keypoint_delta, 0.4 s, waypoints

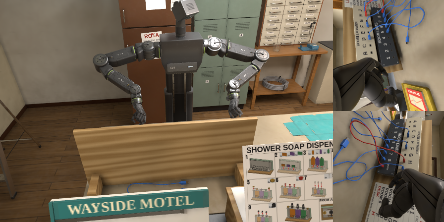R -203 833 1159, -43 68 -59, 81 0 -59, 16, tips 14 20 90, 14 60 92, 6 37 62, -8 34 55, -18 33 50. L 392 841 1199, 52 68 -52, 71 0 71, 16, tips 14 -19 91, 14 -59 92, 5 -36 62, -8 -34 56, -18 -32 50. Base. Camera 1019, -2 54 84, 100 4 0

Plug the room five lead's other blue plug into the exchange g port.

R500500499503501498496501504t500500501m500500500l500500500 L343599481518500537531500527t500500500i500500500m500500500l500500500 B500500500
